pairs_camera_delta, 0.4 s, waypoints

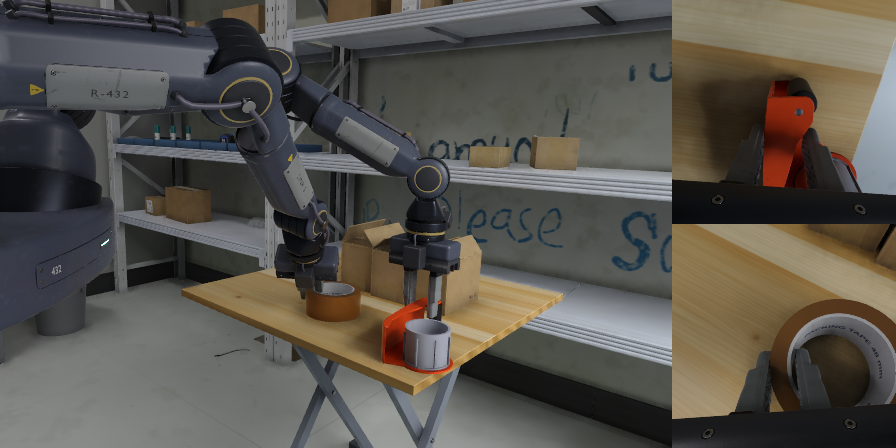R -48 134 986, 4 67 74, 99 5 -10, 19. L 146 143 864, -3 99 17, 79 13 -60, 31. Camera 905, 3 -98 -18

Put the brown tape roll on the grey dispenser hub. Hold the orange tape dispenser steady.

R: position x=+0 y=-13 z=-3 rotation rx=+0.0 ry=+0.0 rz=+0.0 grip=-19 | L: position x=+0 y=-1 z=+0 grip=-31
